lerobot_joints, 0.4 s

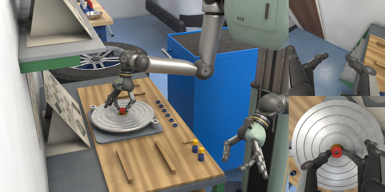R joints 10 -6 37 101 28 -98 3, 472 -434 92, 27 11 -96, 39 -92 1, 26, tips 0 -23 144, 23 78 145, 0 20 146, -23 84 143. L joints -18 18 -11 124 10 -51 104, 527 244 177, 81 2 -59, 3 -100 0, 44, tips 0 32 145, 23 -103 129, 0 -30 146, -23 -103 129. Torso joints 865. Base. Camera 1358 812 916, -57 -69 -45, -76 65 -4
{"right_j1.pos": 10.1, "right_j2.pos": -5.9, "right_j3.pos": 36.7, "right_j4.pos": 101.3, "right_j5.pos": 27.9, "right_j6.pos": -97.8, "right_j7.pos": 2.8, "right_grip.pos": 20, "right_thumb_x.pos": 0.0, "right_thumb_y.pos": -23.0, "right_thumb_z.pos": 144.3, "right_index_x.pos": 23.0, "right_index_y.pos": 77.7, "right_index_z.pos": 144.9, "right_middle_x.pos": 0.0, "right_middle_y.pos": 20.4, "right_middle_z.pos": 145.8, "right_ring_x.pos": -23.0, "right_ring_y.pos": 84.3, "right_ring_z.pos": 143.0, "left_j1.pos": -18.3, "left_j2.pos": 18.2, "left_j3.pos": -11.0, "left_j4.pos": 123.9, "left_j5.pos": 9.6, "left_j6.pos": -51.1, "left_j7.pos": 104.1, "left_grip.pos": 35, "left_thumb_x.pos": 0.0, "left_thumb_y.pos": 31.5, "left_thumb_z.pos": 144.6, "left_index_x.pos": 23.0, "left_index_y.pos": -102.6, "left_index_z.pos": 129.2, "left_middle_x.pos": 0.0, "left_middle_y.pos": -30.1, "left_middle_z.pos": 146.1, "left_ring_x.pos": -23.0, "left_ring_y.pos": -102.6, "left_ring_z.pos": 129.2, "t1.pos": 865.4, "forward.pos": 0.0, "left.pos": 0.0, "turn_left.pos": 0.0}

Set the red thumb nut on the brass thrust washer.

{"right_j1.pos": 10.1, "right_j2.pos": -5.8, "right_j3.pos": 36.6, "right_j4.pos": 101.3, "right_j5.pos": 27.9, "right_j6.pos": -97.8, "right_j7.pos": 2.9, "right_grip.pos": 30, "right_thumb_x.pos": 0.0, "right_thumb_y.pos": -29.7, "right_thumb_z.pos": 144.7, "right_index_x.pos": 23.0, "right_index_y.pos": 82.7, "right_index_z.pos": 142.9, "right_middle_x.pos": 0.0, "right_middle_y.pos": 27.1, "right_middle_z.pos": 146.1, "right_ring_x.pos": -23.0, "right_ring_y.pos": 87.7, "right_ring_z.pos": 140.7, "left_j1.pos": -18.3, "left_j2.pos": 18.2, "left_j3.pos": -11.0, "left_j4.pos": 124.0, "left_j5.pos": 9.6, "left_j6.pos": -51.1, "left_j7.pos": 104.0, "left_grip.pos": 35, "left_thumb_x.pos": 0.0, "left_thumb_y.pos": 31.6, "left_thumb_z.pos": 144.6, "left_index_x.pos": 23.0, "left_index_y.pos": -102.5, "left_index_z.pos": 129.3, "left_middle_x.pos": 0.0, "left_middle_y.pos": -30.3, "left_middle_z.pos": 146.1, "left_ring_x.pos": -23.0, "left_ring_y.pos": -102.5, "left_ring_z.pos": 129.3, "t1.pos": 865.4, "forward.pos": 0.0, "left.pos": 0.1, "turn_left.pos": 0.0}
